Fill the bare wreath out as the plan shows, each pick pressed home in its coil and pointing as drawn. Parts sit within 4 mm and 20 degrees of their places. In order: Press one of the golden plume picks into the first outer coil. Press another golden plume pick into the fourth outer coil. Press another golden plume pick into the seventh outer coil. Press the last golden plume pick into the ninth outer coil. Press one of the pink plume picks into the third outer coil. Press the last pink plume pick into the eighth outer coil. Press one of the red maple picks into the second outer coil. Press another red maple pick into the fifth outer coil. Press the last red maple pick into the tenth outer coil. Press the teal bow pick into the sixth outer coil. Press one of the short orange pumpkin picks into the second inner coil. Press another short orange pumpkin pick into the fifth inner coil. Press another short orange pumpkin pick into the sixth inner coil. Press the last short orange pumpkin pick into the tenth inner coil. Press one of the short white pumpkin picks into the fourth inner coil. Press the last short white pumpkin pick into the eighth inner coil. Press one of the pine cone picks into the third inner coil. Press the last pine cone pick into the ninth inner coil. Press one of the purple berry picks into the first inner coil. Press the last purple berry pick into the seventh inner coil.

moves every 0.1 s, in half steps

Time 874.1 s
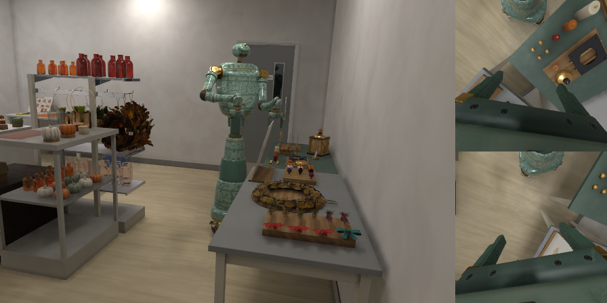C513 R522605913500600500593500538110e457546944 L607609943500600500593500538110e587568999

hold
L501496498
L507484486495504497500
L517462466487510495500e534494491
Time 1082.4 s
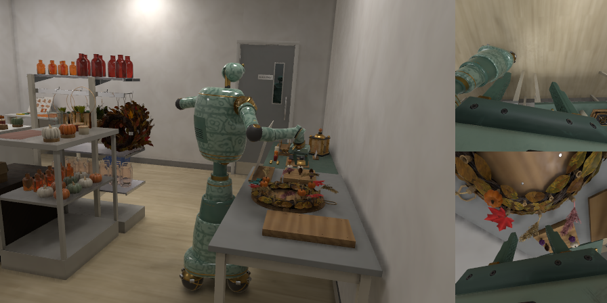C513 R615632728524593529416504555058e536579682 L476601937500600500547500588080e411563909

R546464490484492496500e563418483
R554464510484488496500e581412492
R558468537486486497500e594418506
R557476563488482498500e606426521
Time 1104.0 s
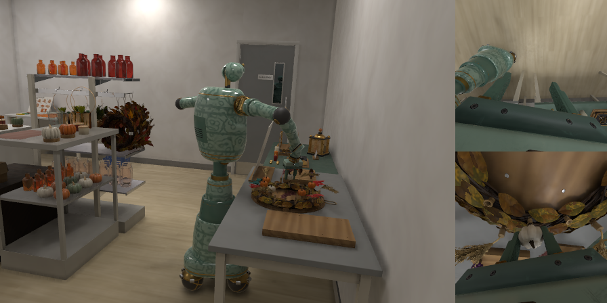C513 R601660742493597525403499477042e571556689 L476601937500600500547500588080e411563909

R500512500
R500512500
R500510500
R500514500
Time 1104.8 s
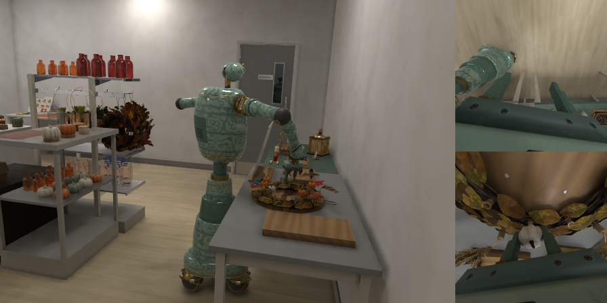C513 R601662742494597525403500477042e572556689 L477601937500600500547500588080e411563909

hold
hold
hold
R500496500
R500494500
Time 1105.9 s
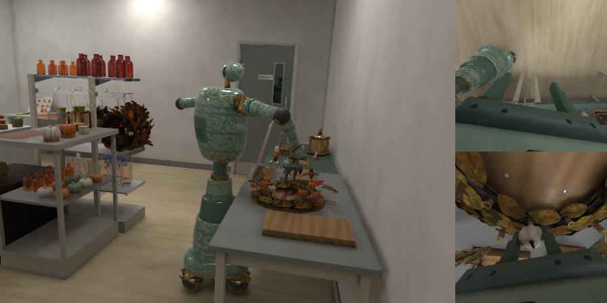C513 R601661742494597525403500477042e572556689 L476601937500600500547500588080e411563909

hold
hold
hold
R500496500
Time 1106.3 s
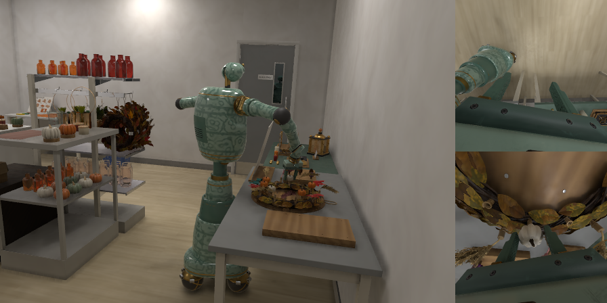C513 R601661742493597525403499477052e572556689 L476601937500600500547500588080e411563909

R502470492
R506440489
R522422509
R542424540
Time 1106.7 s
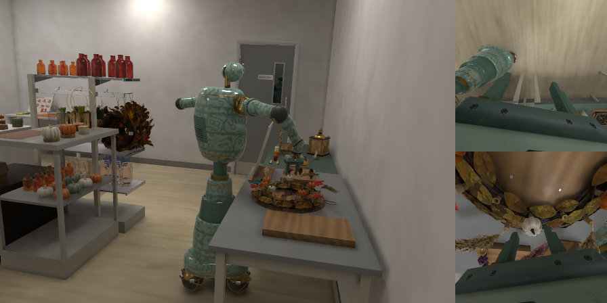C513 R603650741493597525403499477052e567553686 L476601937501600500547500588080e411563909

R565452574
R580482598500500500496
R587496610
R587498610e594520589
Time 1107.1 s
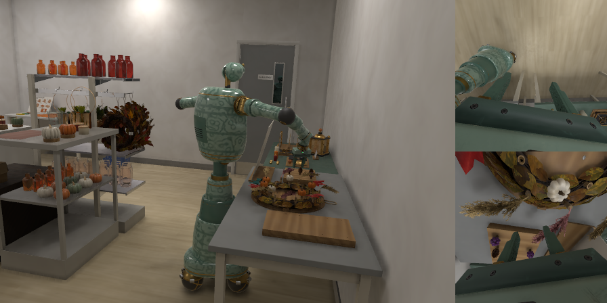C513 R618644760493597525403499477048e581557697 L477601937500600500547500588080e411563909

R586500608e588516600
R588498609
R588500609
R586504608
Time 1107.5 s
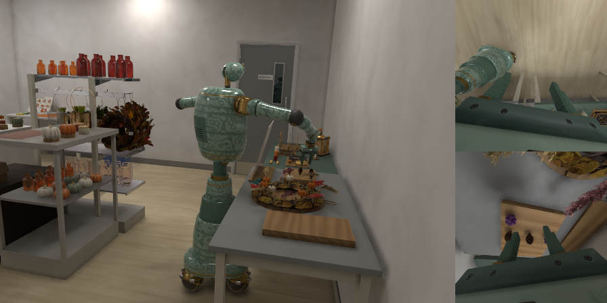C513 R636644782493597525403499477048e598561718 L476601937500600500547500588080e411563909

R582520603
R574538592
R549554562
R525558531
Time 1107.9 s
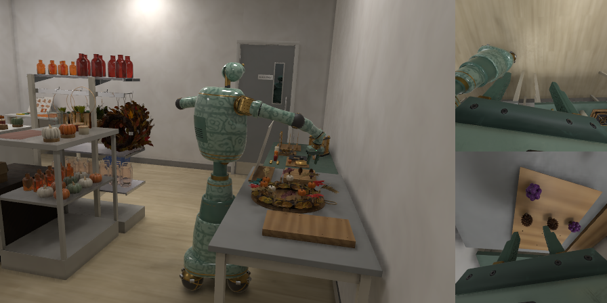C513 R651651801492597525403498477048e605569744 L476601937500600500547500588080e411563909

R510540507499500497500
R503516499
hold
hold
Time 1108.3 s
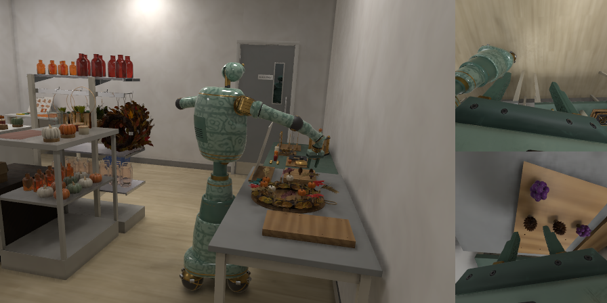C513 R652656802493597524403499477048e604572748 L476601937500600500547500588080e411563909

hold
R501500498
R501510498
R500530500e498512517
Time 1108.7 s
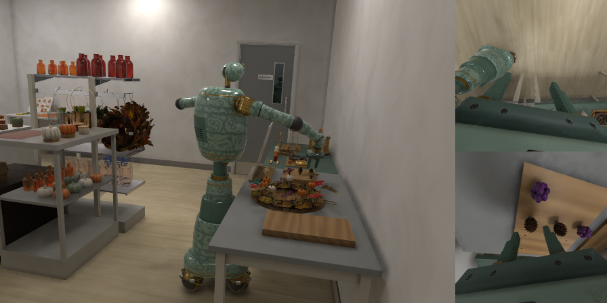C513 R652658802493597524403499477048e604573748 L476601937500600500547500588080e411563909

R499542502
R500540504
R500534504
R498526504
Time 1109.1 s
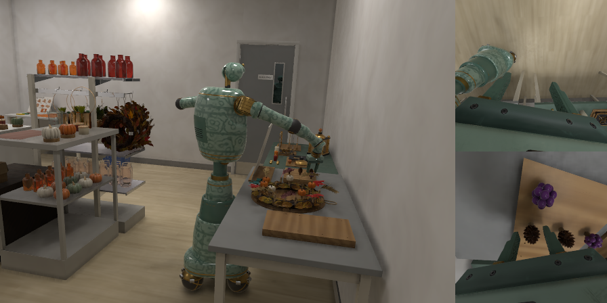C513 R652666803493597524403499477048e603578753 L476601937500600500547500588080e411563909

R497514501
R500504500
R501500498
hold
hold
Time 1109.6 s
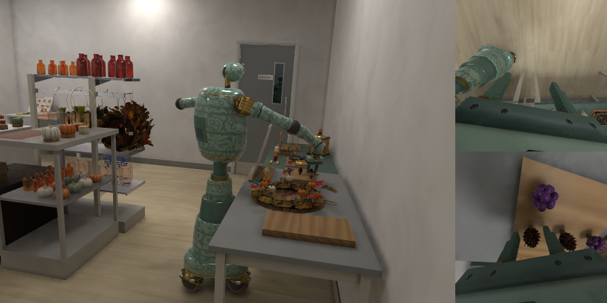C513 R652667803493597524403499477048e602579755 L476601937500600500547500588080e411563909

R500500500500500500478
hold
hold
hold
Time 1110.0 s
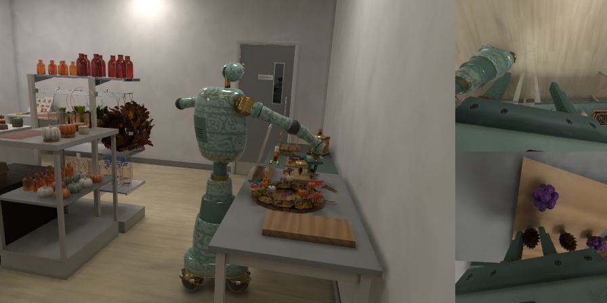C513 R652667803493597524403499477031e602579755 L476601937500600500547500588080e411563909

R500480500500500500490
R500448500500500500490
R497412494500500500490
R492382485e513422428
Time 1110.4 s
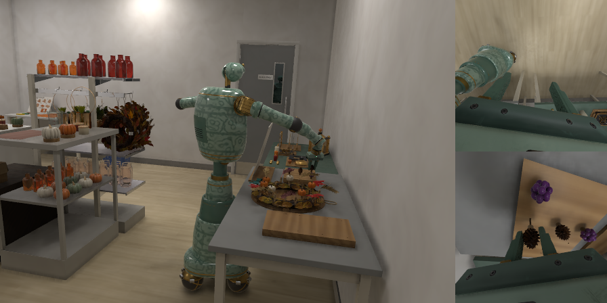C513 R652658803494597524403500477031e604573748 L476601937500600500547500588080e411563909

R477380461e504420410
R459400427e485430386
R443434396e465450372
R435462381
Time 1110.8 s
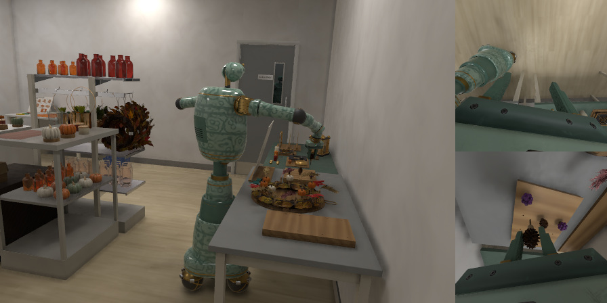C513 R645637790495597525403500477031e602558726 L476601937500600500547500588080e411563909

R430484374
R430494374
R430500374
R429500371
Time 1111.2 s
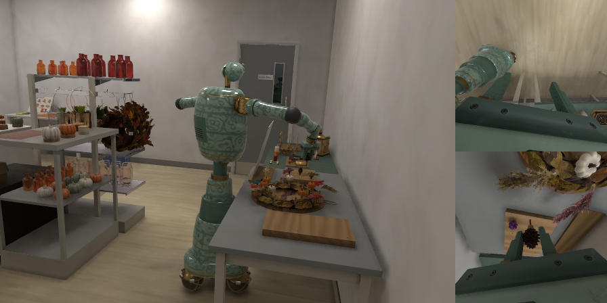C513 R631635764494597525403500477031e587555702 L476601937501600500547500588080e411563909

R429502371
R429502371
R429502371
R431500372e393486445
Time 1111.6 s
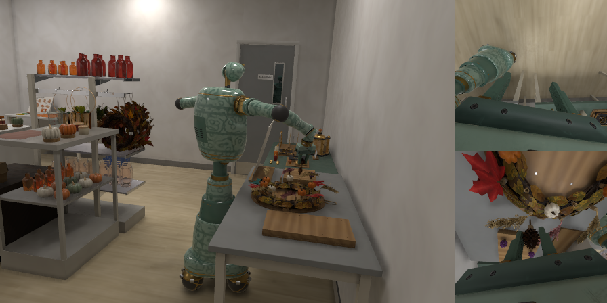C513 R616635738494597525403500477031e566552686 L476601937501600500547500588080e411563909

R431500372e389488454
R430500374e392490465
R430500374e400486475
R432500375e407488484
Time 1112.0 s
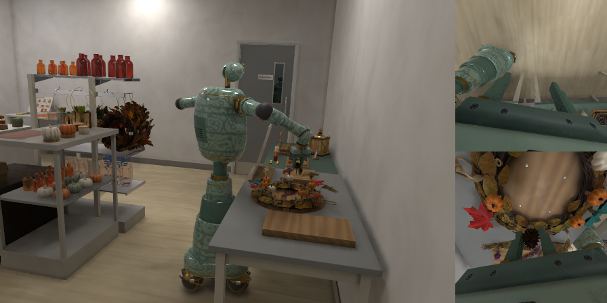C513 R602634711494597525403500477031e544549678 L476601937500600500547500588080e411563909

R432502375e411492490
R432502375e421500495
R435520381
R442546391
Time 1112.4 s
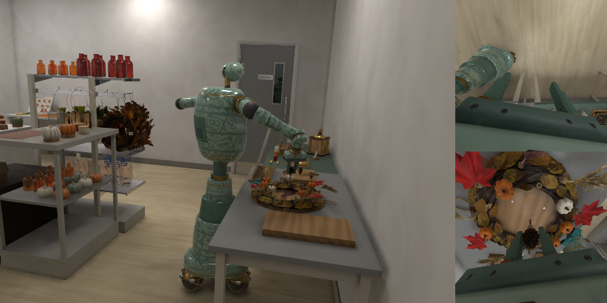C513 R588636686493597525403499477031e528549676 L476601937501600500547500588080e411563909

R457566417498500499500
R476572454
R493556483
R500528496
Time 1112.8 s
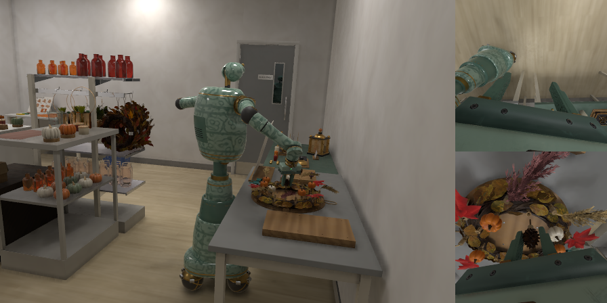C513 R581649674493597525403499477031e527555677 L476601937501600500547500588080e411563909

hold
hold
hold
R502502501
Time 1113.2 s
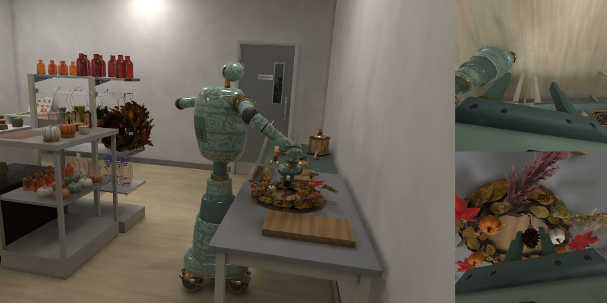C513 R581650674494597524403499477031e528556677 L476601937500600500547500588080e411563909

R502506501
R502510501
R500512500
R500512500
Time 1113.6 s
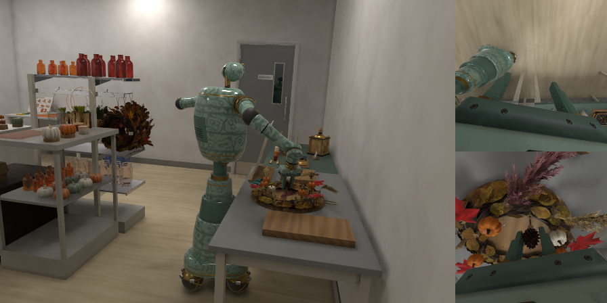C513 R582652674494597524403499477031e529557677 L476601937500600500547500588080e411563909

R500510500
R500510500
R500510500
R500512500
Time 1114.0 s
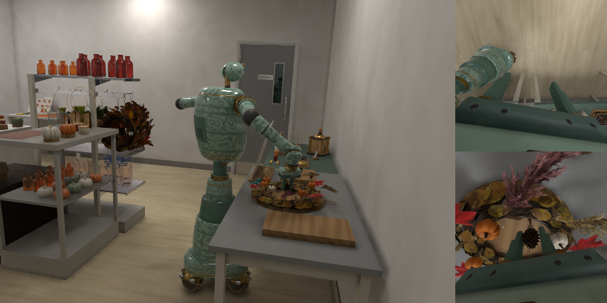C513 R582654674493597524403499477031e530558677 L476601937500600500547500588080e411563909

R500512500
R500512500
R500510500
R500510500e502512501
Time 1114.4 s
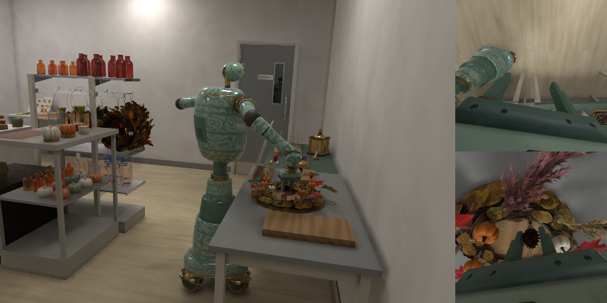C513 R582657674494597524403499477031e531559677 L476601937500600500547500588080e411563909

R500512500
R500512500
R500510500
R500510500
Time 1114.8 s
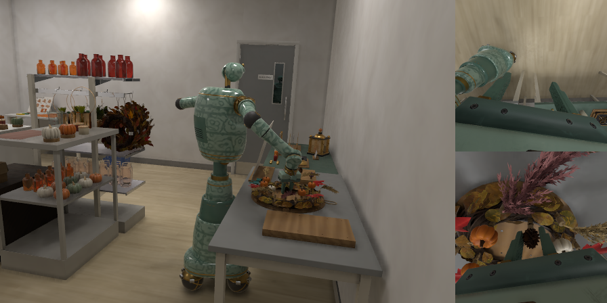C513 R582660674493597524403499477031e531561677 L476601937500600500547500588080e411563909

R500512500
R500512500
R500514500
R500518500
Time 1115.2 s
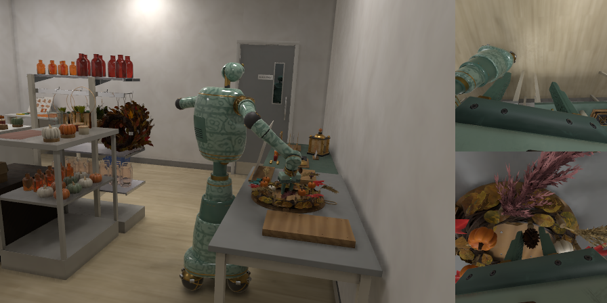C513 R582661674494597524403499477031e532562677 L476601937501600500547500588080e411563909

R501502498
hold
hold
R499498502
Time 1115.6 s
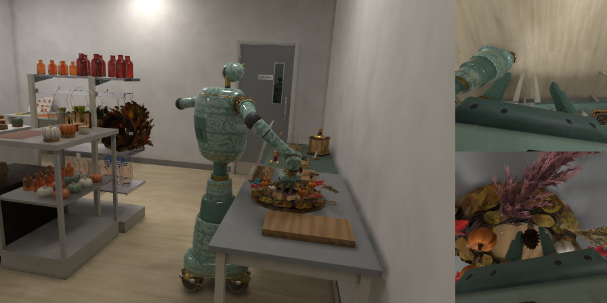C513 R582661674494597524403499477031e532562677 L476601937500600500547500588080e411563909

hold
hold
R499494502
R497492501
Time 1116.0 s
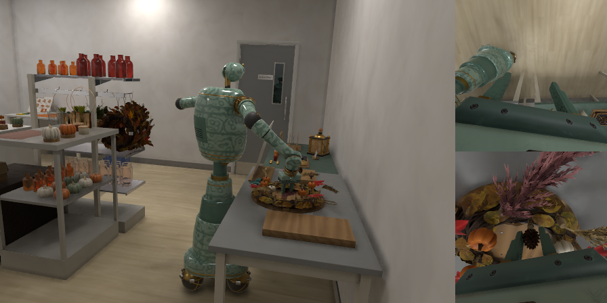C513 R582661674494597524403499477031e532562677 L476601937500600500547500588080e411563909

hold
hold
R500496500
hold
hold
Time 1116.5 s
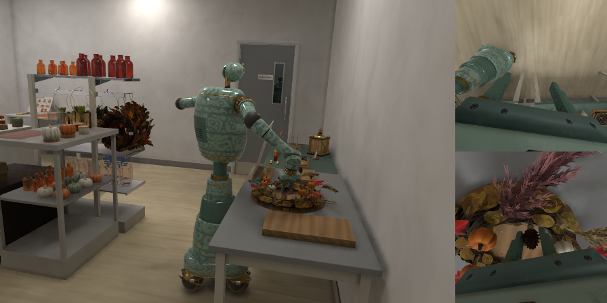C513 R582660674494597524403500477031e531561677 L476601937500600500547500588080e411563909

R500498500500500500511
hold
hold
hold
R502468492
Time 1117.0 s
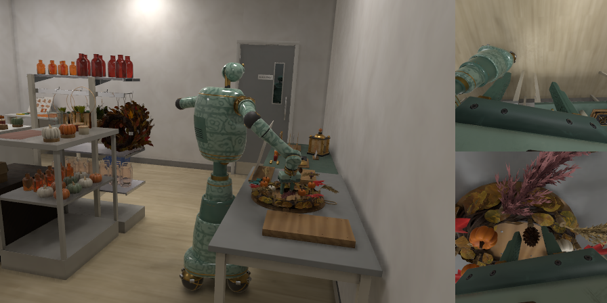C513 R582660674494597524403500477042e531561677 L476601937500600500547500588080e411563909

R505436491
R514422521
R527428561
R541456600
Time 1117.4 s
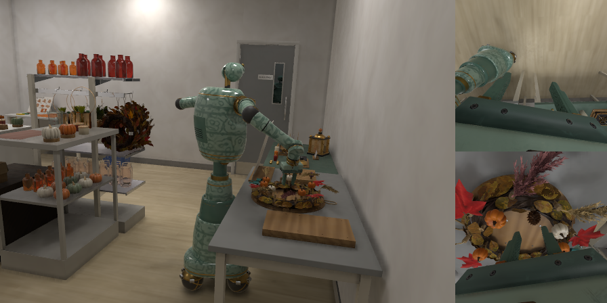C513 R585646678494597524403500477042e529553677 L476601937501600500547500588080e411563909

R548484624501500503506e540490501
R552498635
R552500635
R550500634
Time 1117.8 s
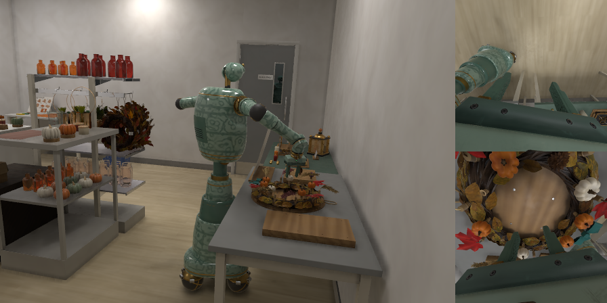C513 R595644705493597524403499477048e540551677 L476601937500600500547500588080e411563909

R551498637
R550498634
R551498632
R549500631
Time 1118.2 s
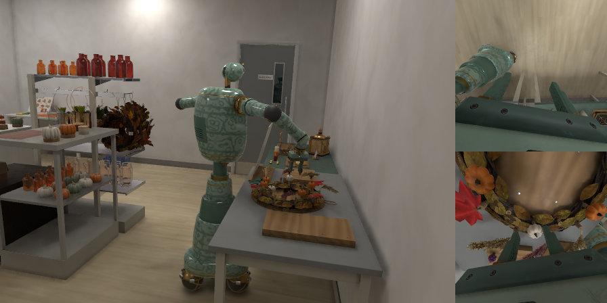C513 R606644733493597524403499477048e561552683 L476601937500600500547500588080e411563909

R548500633503500499500
R550500634
R551498632e604508583
R551498632
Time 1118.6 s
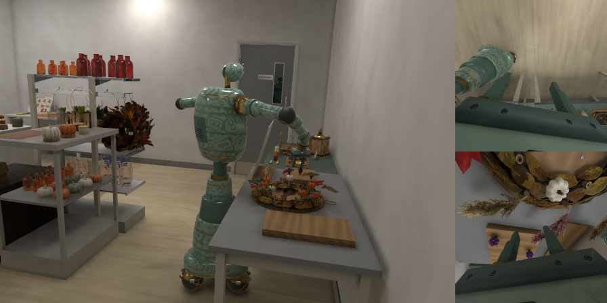C513 R616645761493597525403499477048e582555697 L476601937500600500547500588080e411563909

R553496633
R550500634
R549502631
R547518626
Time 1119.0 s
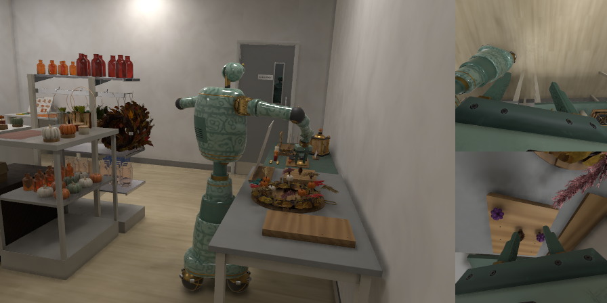C513 R627645789493597525403499477048e599557720 L476601937500600500547500588080e411563909

R544534615
R529552578
R516558535e508534554
R507540508
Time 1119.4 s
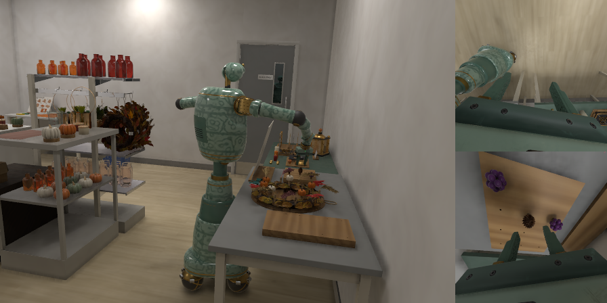C513 R633654806493597524403499477048e605564739 L477601937500600500547500588080e411563909

R503516499
hold
hold
hold
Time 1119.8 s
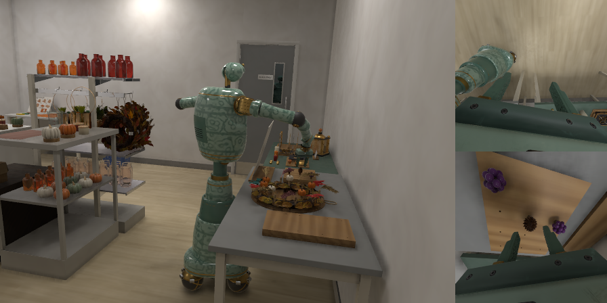C513 R634656806494597525403499477048e605565740 L476601937500600500547500588080e411563909

hold
R500500496
hold
R501500498
hold
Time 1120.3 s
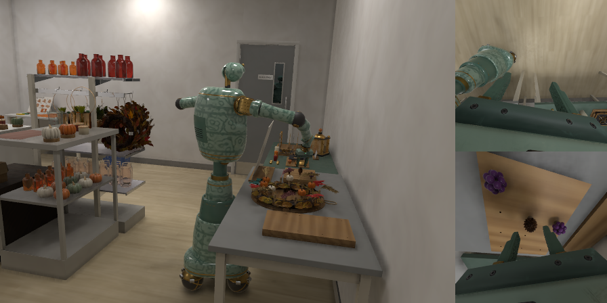C513 R634656806494597525403499477048e605565740 L476601937500600500547500588080e411563909

hold
hold
R498518504
R497536505
R496544507
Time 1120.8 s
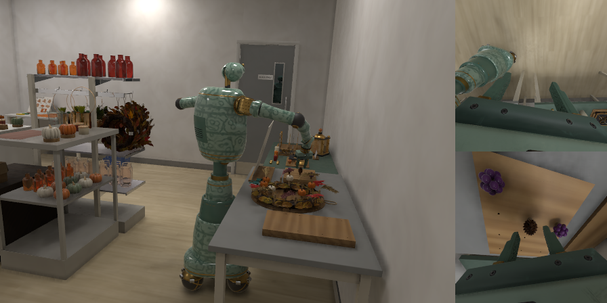C513 R633660806493597525403499477048e605568741 L476601937500600500547500588080e411563909

R497538505
R498528504
R499518502500500500500
R500510500
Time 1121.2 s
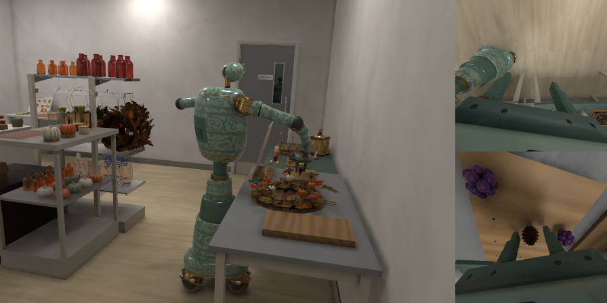C513 R633667807493597525403499477048e604572744 L476601937500600500547500588080e411563909

hold
hold
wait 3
R499498502
hold
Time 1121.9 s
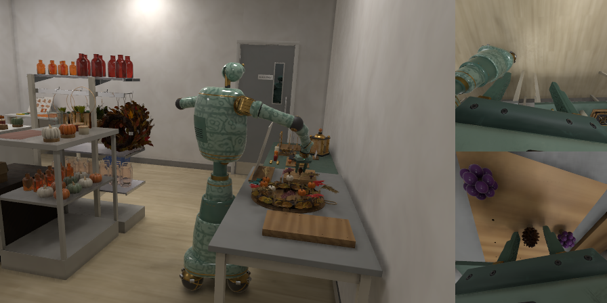C513 R633667807493597525403499477048e604572744 L476601937500600500547500588080e411563909

hold
hold
R500500500500500500478
hold
hold
